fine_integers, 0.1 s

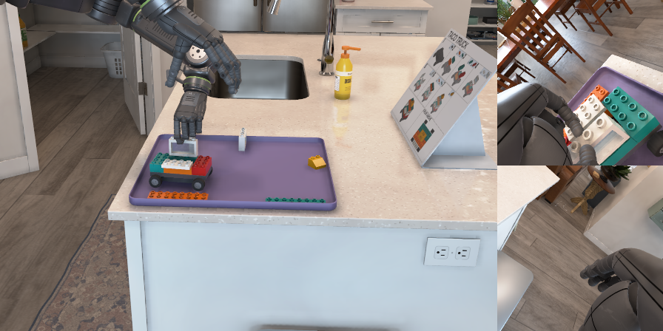R 576 -82 339, 0 0 -100, 100 0 0, 81, tips 13 -10 103, 18 89 104, 3 90 105, -11 90 102, -24 88 86. L 446 292 89, -2 -1 -100, 8 100 -1, 5, tips 17 -26 90, 16 -49 92, 6 -38 52, -8 -36 47, -18 -35 43. Base. Camera 779 -954 588, -14 91 -40, 99 15 1
57582,-8180,33888,-22214,-22211,43,8060,1255,-1036,10329,1774,8899,10427,331,8962,10528,-1054,8990,10218,-2366,8784,8576,44554,29238,8897,-1319,-31238,94,540,1698,-2566,9023,1613,-4948,9158,574,-3784,5233,-831,-3557,4721,-1822,-3479,4284,0,0,0

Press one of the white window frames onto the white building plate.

57552,-8173,33894,-22211,-22210,36,8060,1252,-1034,10330,1776,8898,10428,330,8961,10529,-1056,8989,10218,-2368,8783,8577,44460,29228,8712,-501,-31254,114,0,1697,-3484,8615,1669,-4101,8707,575,-3786,5225,-840,-3578,4716,-1790,-3481,4276,4,9,2
